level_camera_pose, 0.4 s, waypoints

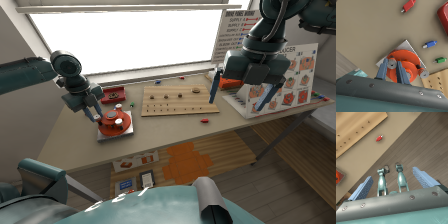R 181 205 260, 0 100 0, 97 0 -26, 110. L -285 343 341, 0 100 0, 59 0 81, 23. Base. Camera 425, 0 68 73, 100 0 0
R545551315500600500597500474110 L429586335500600500559500581023 B500500500

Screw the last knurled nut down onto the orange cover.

L429586336500600500600500505019
